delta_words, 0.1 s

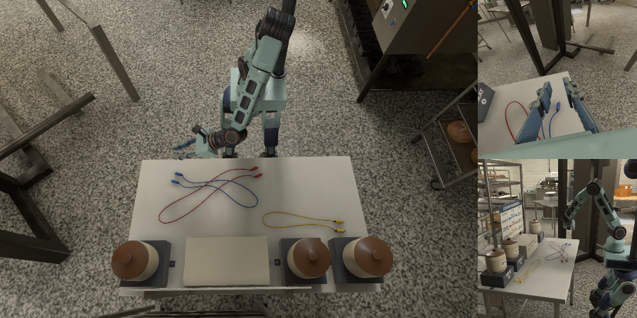R -261 902 485, -85 53 5, 0 -8 100, 29. Base. Camera 1092, -1 89 45, 100 2 0

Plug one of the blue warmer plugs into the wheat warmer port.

R right 18 down 35 near 35 tipnear 2 cw 8 tipright 1 B500500500
